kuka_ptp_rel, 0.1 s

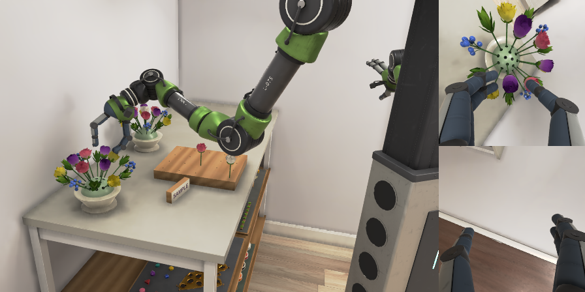R joints 17 -6 138 -13 -92 -19, 536 -380 1162, 94 -25 -22, 29 31 90, 126, tips 0 -75 146, 12 74 147, -12 74 147. L joints 34 21 88 -62 -81 -128, 434 662 1027, -27 41 -87, -8 89 45, 46, tips 0 33 145, 12 -31 146, -12 -31 147. Torso joints 708. Base. Camera -649 676 1471, 87 -30 -39, -31 -95 3

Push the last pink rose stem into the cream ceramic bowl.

L: PTP_REL {A1 -0.75, A2 0.37, A3 1.23, A4 -0.17, A5 -1.35, A6 -1.11}
L: GRIP(46.6)
